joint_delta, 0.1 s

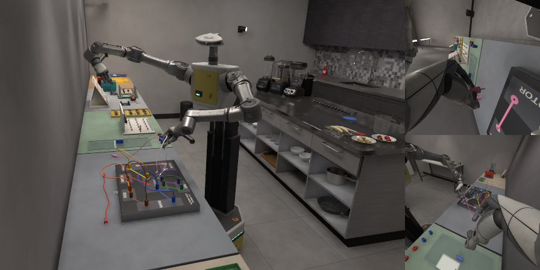R joints 85 86 -73 79 147 -91 -40, 554 -430 422, -41 19 -89, 42 91 1, 14, tips 16 29 122, 18 73 123, 7 47 80, -11 44 71. L joints 55 59 -72 118 110 -29 -104, 552 64 137, 50 -51 -70, 68 73 -5, 1, tips 18 -38 122, 19 -62 123, 7 -49 67, -11 -47 60. Torso joints 847. Base. Camera 1652 1312 759, -72 -62 -32, -66 75 4

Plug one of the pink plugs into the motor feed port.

R500500500500500500500499t500500500i500500500m500500500r500500499 L416483583431578456324499t501486495i502514492m500500499r500500499 B500500500
